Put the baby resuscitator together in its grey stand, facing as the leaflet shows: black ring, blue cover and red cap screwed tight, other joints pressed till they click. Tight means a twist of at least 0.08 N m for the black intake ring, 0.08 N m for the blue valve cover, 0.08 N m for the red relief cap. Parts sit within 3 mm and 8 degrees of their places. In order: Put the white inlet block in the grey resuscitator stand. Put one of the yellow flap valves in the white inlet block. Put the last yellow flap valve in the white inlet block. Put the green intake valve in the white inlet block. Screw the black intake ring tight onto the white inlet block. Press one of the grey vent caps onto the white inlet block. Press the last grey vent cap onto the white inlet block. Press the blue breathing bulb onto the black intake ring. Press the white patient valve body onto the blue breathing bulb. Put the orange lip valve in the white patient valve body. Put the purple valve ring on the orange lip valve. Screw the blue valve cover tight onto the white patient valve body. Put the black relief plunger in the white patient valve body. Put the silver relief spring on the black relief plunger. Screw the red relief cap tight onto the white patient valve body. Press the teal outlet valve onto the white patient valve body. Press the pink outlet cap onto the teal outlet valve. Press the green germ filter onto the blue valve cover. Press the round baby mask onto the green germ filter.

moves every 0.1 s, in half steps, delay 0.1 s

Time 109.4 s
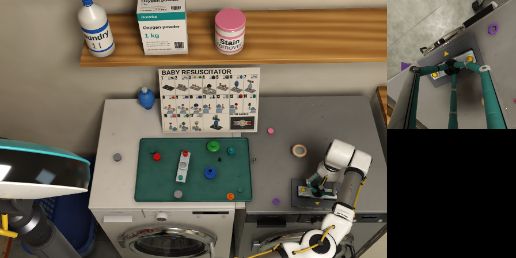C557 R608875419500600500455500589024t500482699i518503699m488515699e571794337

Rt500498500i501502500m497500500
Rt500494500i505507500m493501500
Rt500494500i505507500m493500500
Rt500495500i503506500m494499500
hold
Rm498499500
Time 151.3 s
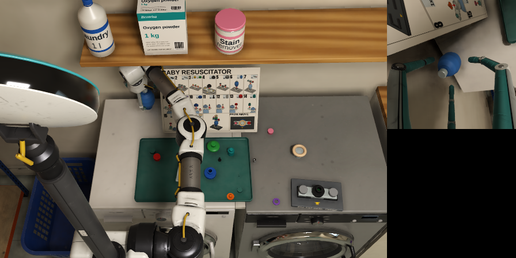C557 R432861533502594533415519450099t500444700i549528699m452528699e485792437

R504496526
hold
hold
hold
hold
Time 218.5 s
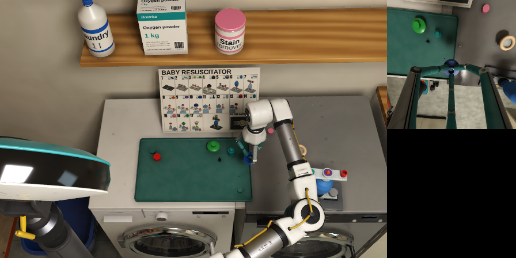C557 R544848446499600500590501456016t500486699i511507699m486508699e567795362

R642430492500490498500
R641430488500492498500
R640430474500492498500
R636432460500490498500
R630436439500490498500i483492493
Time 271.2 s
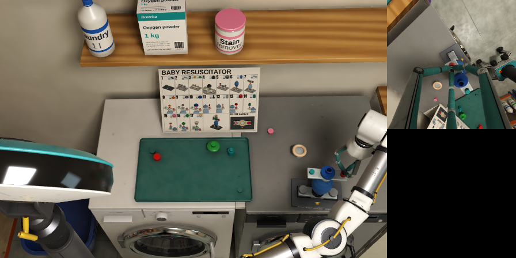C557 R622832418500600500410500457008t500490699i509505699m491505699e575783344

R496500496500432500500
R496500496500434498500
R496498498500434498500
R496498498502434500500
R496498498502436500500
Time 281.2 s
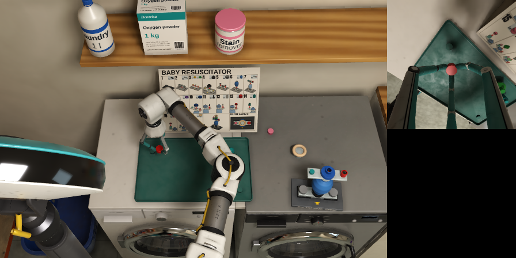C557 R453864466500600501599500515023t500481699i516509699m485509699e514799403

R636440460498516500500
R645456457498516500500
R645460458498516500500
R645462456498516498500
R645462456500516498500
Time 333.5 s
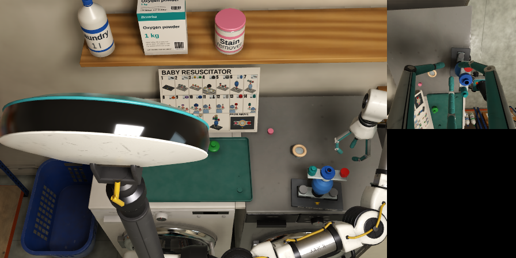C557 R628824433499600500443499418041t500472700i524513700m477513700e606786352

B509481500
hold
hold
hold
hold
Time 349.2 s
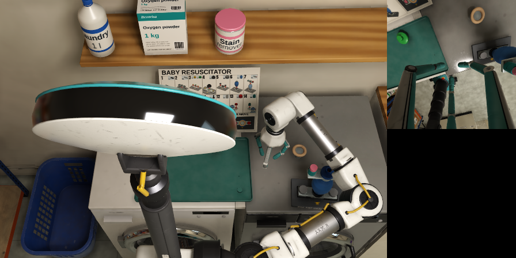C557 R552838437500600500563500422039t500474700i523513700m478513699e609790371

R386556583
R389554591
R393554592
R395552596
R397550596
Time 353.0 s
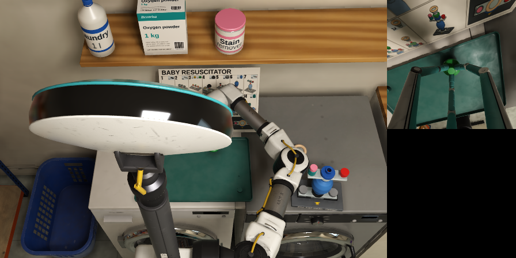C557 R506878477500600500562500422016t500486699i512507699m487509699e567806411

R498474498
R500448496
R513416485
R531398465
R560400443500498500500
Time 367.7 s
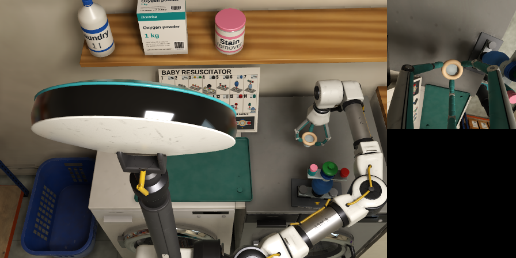C557 R599839457500600501474501403053t500469699i530518700m471518700e609774368

R524382388498422500500
R525390384498418498500
R524400388498422498500
R520414398498428500500i475485492m526485492e517504435
R515448413498440500500e514504443
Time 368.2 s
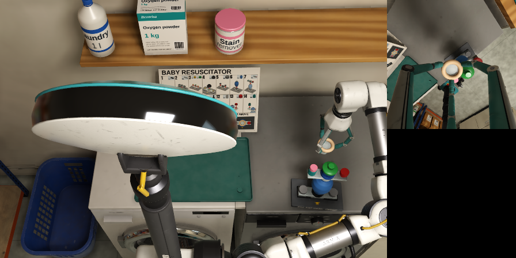C557 R604813434500600501531501405053t500469699i529518699m471517700e615772350

R513486431498450500500e512510447
R507516455498468500500e509514461
R502528478
R498520494498496500500
R496510498
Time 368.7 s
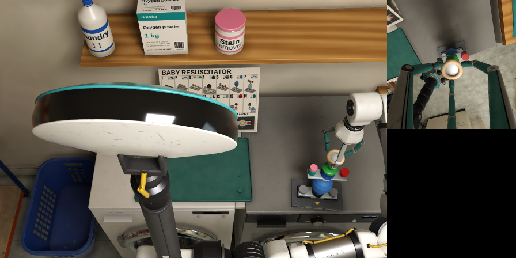C557 R607810420499600501561501421053t500469699i529518699m472518700e618774340

hold
hold
hold
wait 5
R498502498500500498500
R498508500
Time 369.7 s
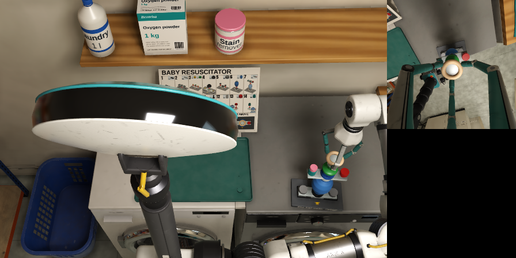C557 R607812420499600500561501421053t500469699i529518699m472518700e618775339

R498510500t500517496i473486492m525484492
R498510498500496500500
R498506496500476500500
R498502496500454500500
R496498498500440500500
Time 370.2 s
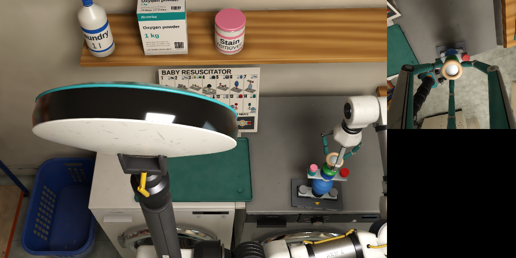C557 R607814420500600500568500426053t500469699i529518699m471517700e618776339

R496498500500434500500
R494498498500434500500
R494498494502432500500
R495498492502432500500
R497498492500432500500
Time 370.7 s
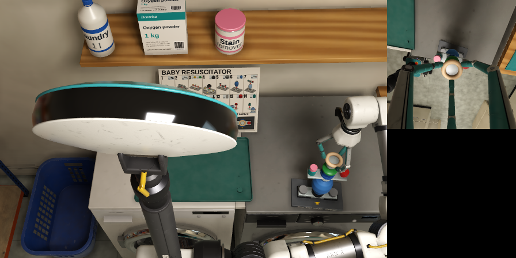C557 R607814420500600500595500469053t500469699i529518699m471517700e618776339

R500498496500434500500
R502500498500434500500
R500500498500434500500
R498500496500436500500
R496498498500456500500
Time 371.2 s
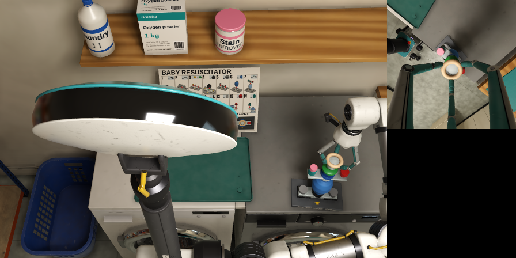C557 R607815420500600500598500520053t500469699i529518699m471517700e618777339

Ri474485492
hold
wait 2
R496502496
R496508496
R498514498
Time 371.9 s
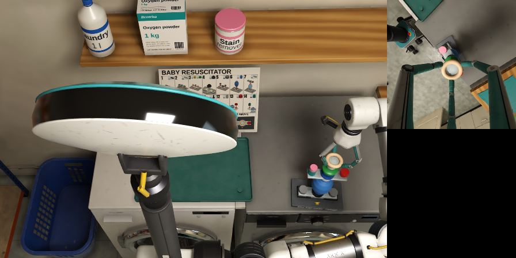C557 R607815420500600500594500534053t500469699i529518699m471517700e618778339

R498516498m526485491
R498516498
R498512498
R498510498
hold
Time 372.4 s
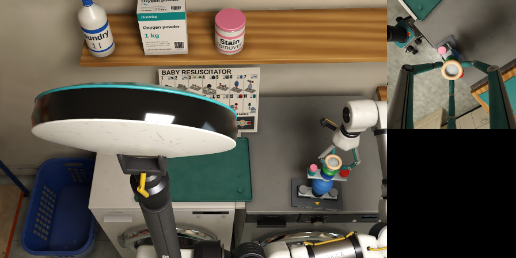C557 R607818420500600500594500534053t500468699i529518699m471517699e619779338

Ri475485492m525486493
hold
hold
R498504498
R498498498e500496494
R498494498
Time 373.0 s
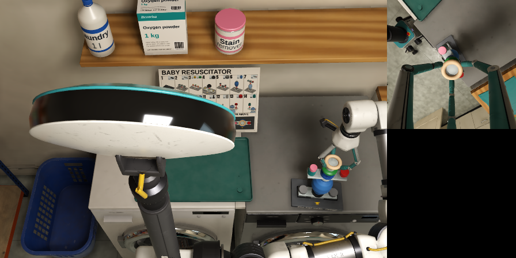C557 R607818420500600500594500533053t500468699i529518699m471518699e619779338

R498492498
R498492498
hold
hold
hold
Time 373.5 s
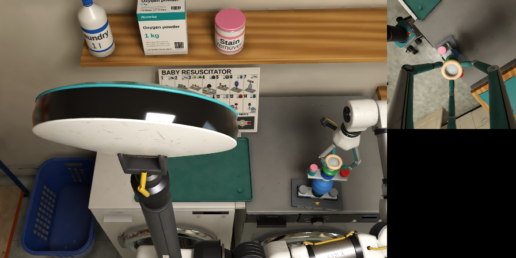C557 R607818420500600500594500533053t500468699i529518699m471518699e619778338

R496496498
R496498498t500513498i480489495m520489495
Rt500504499i493496499m507496499
Rt500499500i501500500m499500500
R498498498t500499500i501501500m499501500
Rt500499500i501501500m499501500
Rt500498500i501501500m499501500
Rt500494500i505502500m495502500
Rt500493500m494503500
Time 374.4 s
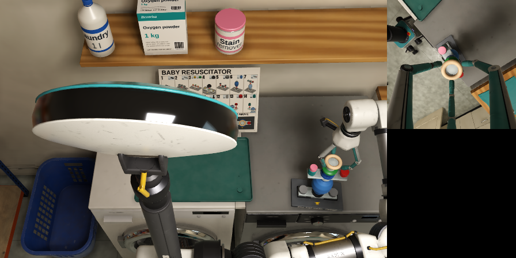C557 R607818420500600500594500533060t500465699i532519699m468519699e619778338

Rm496502500
hold
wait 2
R498478496
R496458496
R481440493
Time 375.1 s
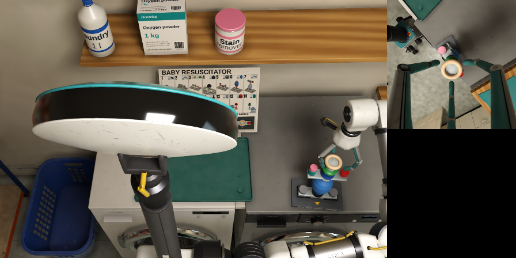C557 R607816420500600500594500533070t500459699i536521699m464521699e619778338

R465434489e494470506
R440446480e496472498
R416466472e498480494
R397488466
R389496464
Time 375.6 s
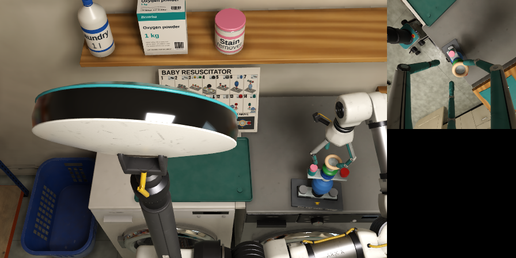C557 R596806417500600501594500534070t500459699i536521699m464521699e618772339

R395498466500498500500
R407498469
R430498475
R450498482
R471498488
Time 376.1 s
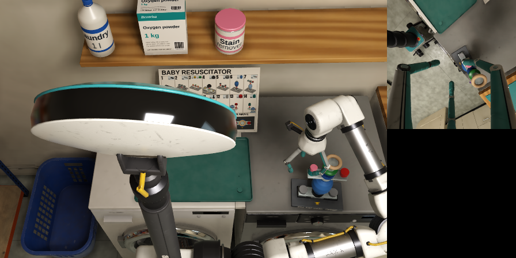C557 R576806410501600501594499534070t500459699i536521699m464521699e617770341

hold
hold
hold
hold
hold
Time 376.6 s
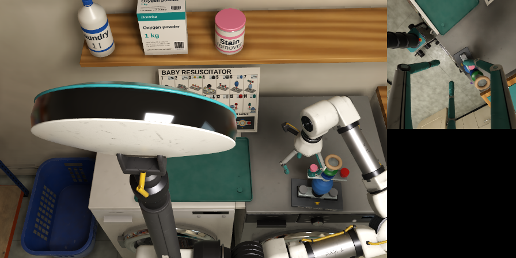C557 R574806410500600501594500534070t500459699i536521699m464521699e617770341

hold
hold
hold
hold
hold
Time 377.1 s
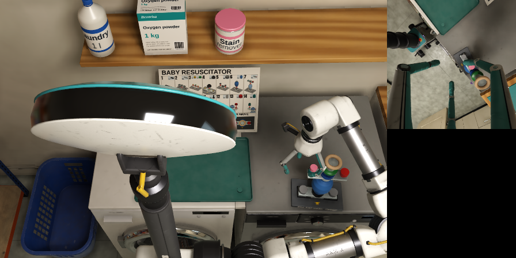C557 R574806410500600501594500534070t500459699i536521699m464521699e617770341

done
